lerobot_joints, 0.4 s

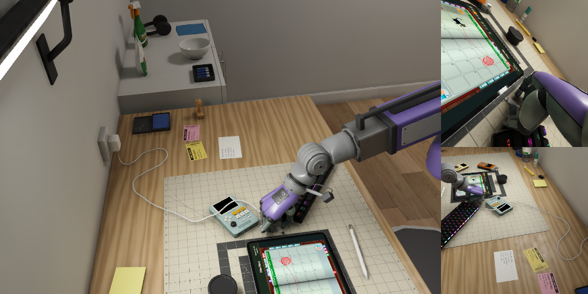R joints -54 77 62 5 -43 -13, 401 524 1, 2 -6 -100, 45 89 -5, 5, tips 18 30 104, 18 65 105, 7 36 87, -9 32 78, -18 32 70. Torso joints 566. Camera 57 1143 821, 52 -61 -60, -78 -62 -5
{"j1.pos": -53.9, "j2.pos": 77.3, "j3.pos": 62.5, "j4.pos": 5.2, "j5.pos": -43.1, "j6.pos": -13.0, "grip.pos": 6, "thumb_x.pos": 17.8, "thumb_y.pos": 30.2, "thumb_z.pos": 104.0, "index_x.pos": 18.0, "index_y.pos": 65.4, "index_z.pos": 104.8, "middle_x.pos": 6.6, "middle_y.pos": 35.9, "middle_z.pos": 86.8, "ring_x.pos": -8.8, "ring_y.pos": 31.5, "ring_z.pos": 78.5, "little_x.pos": -18.3, "little_y.pos": 32.3, "little_z.pos": 70.2, "t1.pos": 566.4}

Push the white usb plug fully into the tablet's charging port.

{"j1.pos": -53.8, "j2.pos": 77.1, "j3.pos": 56.5, "j4.pos": 5.8, "j5.pos": -41.4, "j6.pos": -13.6, "grip.pos": 0, "thumb_x.pos": 17.6, "thumb_y.pos": 34.6, "thumb_z.pos": 103.9, "index_x.pos": 19.3, "index_y.pos": 57.9, "index_z.pos": 103.9, "middle_x.pos": 6.6, "middle_y.pos": 36.1, "middle_z.pos": 87.0, "ring_x.pos": -8.8, "ring_y.pos": 31.4, "ring_z.pos": 78.1, "little_x.pos": -18.4, "little_y.pos": 32.8, "little_z.pos": 70.1, "t1.pos": 566.4}
